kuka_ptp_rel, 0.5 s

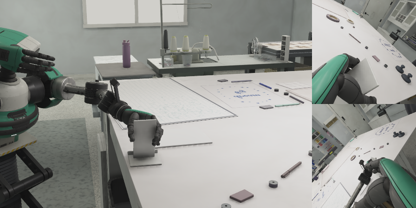R joints 90 60 -19 120 -89 72 -78, 473 -137 1252, 18 95 -26, 98 -20 -7, 96, tips 15 -12 123, 21 106 124, 4 106 125, -13 107 122, -28 104 102. L joints 105 5 -78 51 30 -47 132, 828 -60 1024, 62 -67 -42, -73 -68 0, 55, tips 16 -1 124, 21 -74 125, 4 -69 125, -12 -69 122, -27 -84 109. Torso joints 137. Camera 1470 -989 1446, -53 81 -27, 84 55 -1

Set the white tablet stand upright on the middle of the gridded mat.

L: GRIP(50.0)
L: SET_middle({middle_x 0.0, middle_y 7.7, middle_z 0.1})
L: SET_ring({ring_x 0.0, ring_y -1.2, ring_z 0.1})
